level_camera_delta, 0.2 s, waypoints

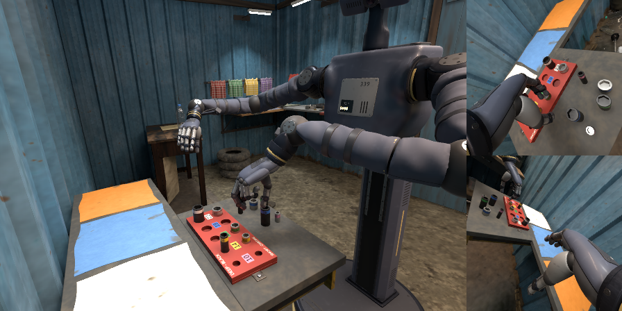R -171 255 948, -3 94 -34, -8 -34 -94, 96, tips 15 -12 123, 21 106 124, 4 106 125, -13 107 122, -28 104 102. L 37 318 595, 0 100 0, 100 0 -1, 37, tips 15 -21 125, 24 -73 126, 7 -72 125, -10 -40 66, -22 -39 59. Base. Camera 1207, -2 29 96, 100 5 0

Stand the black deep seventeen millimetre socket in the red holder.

R500500500t500500500i500500500r500500500l500500500 L518500546500486500499t500500500i500500500m500500500r500500499l500500499 B500500500
